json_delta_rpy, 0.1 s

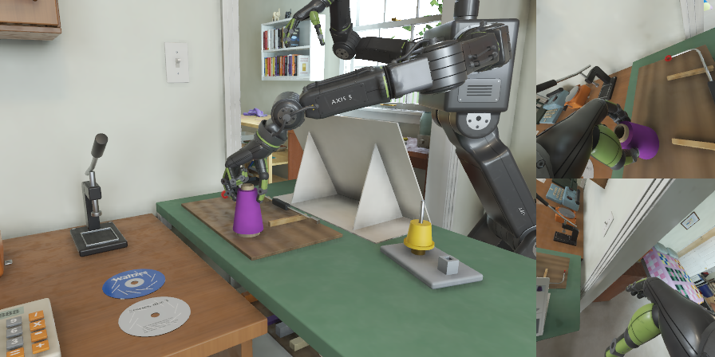R 484 -128 469, 0 0 -100, 100 0 0, 96, tips 15 -12 123, 21 106 124, 4 106 125, -13 107 122, -28 104 102. L 606 415 99, 0 0 -100, -94 34 0, 43, tips 16 -17 125, 24 -75 125, 6 -75 125, -10 -42 56, -22 -41 52. Base. Camera 481 1294 361, 9 -97 -24, -100 -9 -1

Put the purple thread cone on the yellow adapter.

{"left": {"position": {"x": -2.2, "y": 0.4, "z": 6.9}, "grip": 0.29, "ring": {"ring_x": 0.4, "ring_y": -1.7, "ring_z": -0.3}, "little": {"little_x": -0.4, "little_y": -0.9, "little_z": -0.9}}}
